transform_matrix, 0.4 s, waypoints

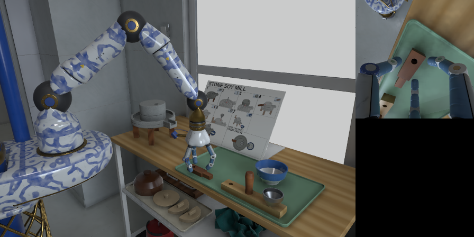R 502 -159 30, -1 0 -100, 98 22 -1, 60, tips 0 -38 147, 33 19 147, -32 19 147. Base. Camera 20 -918 521, 45 84 -32, 87 -48 -4
matrix: -0.218 0.976 -0.014 0.502 0.976 0.218 -0.005 -0.159 -0.002 -0.015 -1.000 0.030; gripper: 0.060; thumb: 0.000 -0.038 0.147; index: 0.033 0.019 0.147; middle: -0.032 0.019 0.147
base: 0.000 0.000 0.000

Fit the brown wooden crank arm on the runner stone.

matrix: -0.218 0.976 -0.013 0.501 0.976 0.218 -0.006 -0.158 -0.003 -0.014 -1.000 0.019; gripper: 0.045; thumb: 0.000 -0.029 0.147; index: 0.027 0.015 0.147; middle: -0.026 0.015 0.147
